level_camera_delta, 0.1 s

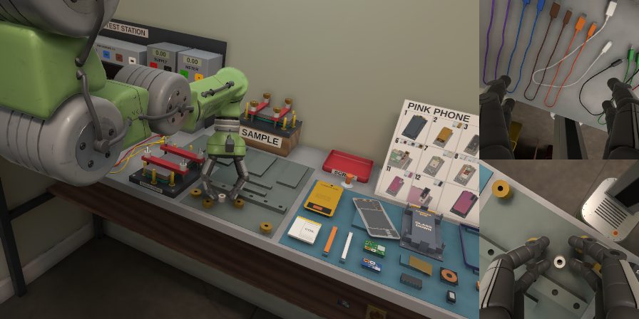R 15 470 709, 5 93 -37, -99 0 -13, 25, tips 18 -20 147, 18 20 146, -18 20 147, -18 -20 146. L -528 352 1074, 0 100 0, 100 0 -5, 126, tips 18 74 147, 18 -74 147, -18 -74 147, -18 74 147. Base. Camera 498, 5 46 88, 99 -11 0

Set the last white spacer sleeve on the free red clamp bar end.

R501505500500500500500m500499499r500500500 L500500500 B500500500
